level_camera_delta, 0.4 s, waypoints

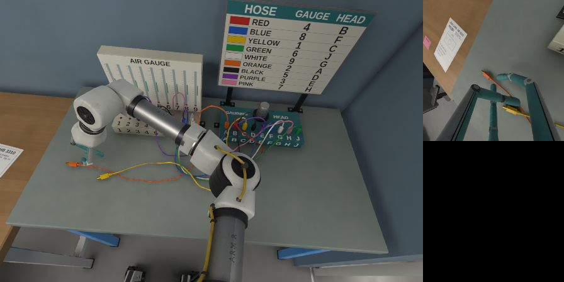R -388 639 338, -51 86 3, 86 51 -6, 44, tips 0 53 154, 13 8 200, -14 8 199. Base. Camera 692, 5 84 54, 100 -6 0

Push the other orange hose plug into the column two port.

R474523487500503500500t500500500i501501500m500500500 B500500500
